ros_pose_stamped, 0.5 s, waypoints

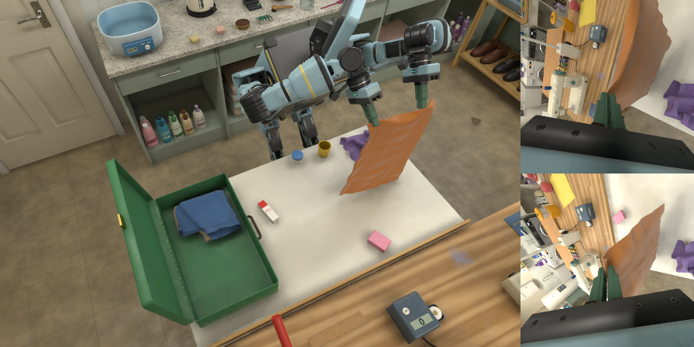R 554 -46 425, 64 16 -75, -76 0 -65, 4. L 557 136 425, 64 -16 -75, -76 -1 -64, 3. Base. Camera 1114 -671 1240, -54 23 -81, 42 91 -3
right_pose: {position: {x: 0.5540, y: -0.0458, z: 0.4253}, orientation: {x: -0.681, y: 0.642, z: -0.189, w: 0.296}}
right_gripper: {position: 0.0043}
left_pose: {position: {x: 0.5565, y: 0.1365, z: 0.4249}, orientation: {x: -0.647, y: 0.677, z: -0.295, w: 0.189}}
left_gripper: {position: 0.0025}
base: {forward: 0.0000, left: 0.0000, turn_left: 0.000}

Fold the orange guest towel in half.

right_pose: {position: {x: 0.5540, y: -0.0457, z: 0.4255}, orientation: {x: -0.681, y: 0.642, z: -0.190, w: 0.297}}
right_gripper: {position: 0.0000}
left_pose: {position: {x: 0.5568, y: 0.1363, z: 0.4251}, orientation: {x: -0.647, y: 0.676, z: -0.296, w: 0.190}}
left_gripper: {position: 0.0000}
base: {forward: 0.0000, left: -0.0001, turn_left: 0.000}
